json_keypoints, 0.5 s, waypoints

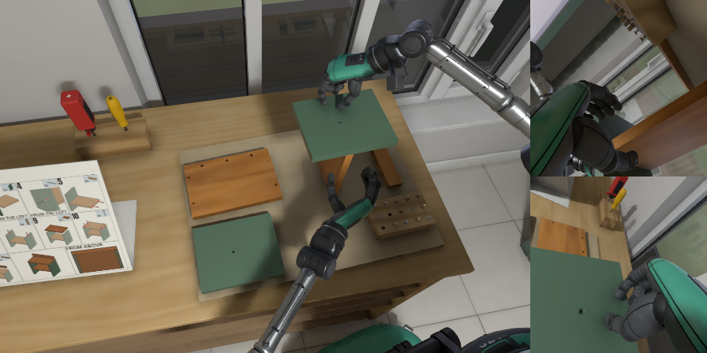R 661 -19 246, 1 9 -100, 63 77 7, 12, tips 15 28 124, 15 66 125, 7 44 74, -10 40 66, -21 39 59. L 515 2 151, 95 -32 5, 32 95 0, 62, tips 15 -8 124, 21 -85 126, 4 -85 125, -12 -86 122, -28 -87 109. Base. Camera 206 350 880, 46 -20 -87, -39 -92 1
{"right": {"points": [660.7, -29.0, 365.5, 651.3, -30.8, 244.8, 671.5, -6.4, 247.1], "thumb": [15.0, 28.2, 124.0], "index": [15.4, 66.2, 125.4], "middle": [6.5, 43.6, 74.1], "ring": [-9.6, 40.5, 66.4], "little": [-21.3, 39.0, 59.4]}, "left": {"points": [401.2, 41.0, 144.4, 527.8, 41.3, 150.8, 501.5, -36.3, 151.1], "thumb": [15.1, -8.3, 124.5], "index": [20.8, -85.4, 125.5], "middle": [3.9, -85.0, 125.2], "ring": [-12.1, -85.7, 121.7], "little": [-27.9, -87.4, 109.1]}, "base": [0.0, 0.0, 0.000]}

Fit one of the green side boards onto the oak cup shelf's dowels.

{"right": {"points": [661.3, -29.3, 358.1, 650.3, -33.0, 237.3, 673.5, -4.9, 239.8], "thumb": [14.9, 23.2, 126.0], "index": [15.3, 66.6, 125.5], "ring": [-9.6, 40.5, 66.6], "little": [-21.1, 39.0, 59.4]}, "left": {"points": [424.6, 18.1, 139.2, 549.4, 39.3, 146.8, 536.1, -41.8, 146.4], "thumb": [15.2, -8.1, 124.5], "ring": [-12.1, -85.6, 121.7]}, "base": [-0.1, 0.0, 0.000]}
